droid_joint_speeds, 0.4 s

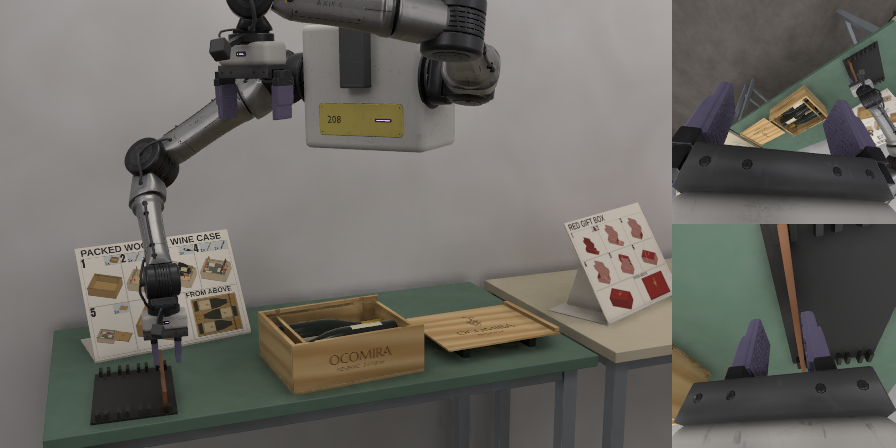R joints 43 50 -96 87 55 -50 5, 389 -329 101, 0 0 -100, 72 -69 0, 36. L joints 105 22 -91 74 102 -98 52, 607 111 663, 0 0 -100, 0 -100 0, 94. Torso joints 695. Base. Camera 1602 873 748, -83 -52 -21, -52 85 -2

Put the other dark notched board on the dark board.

[0.00, -0.05, 0.01, -0.13, 0.06, 0.04, -0.09, 0.62, 0.00, 0.00, 0.00, 0.00, 0.00, 0.00, 0.00, 0.00, 0.000, 0.000, 0.000, 0.000]
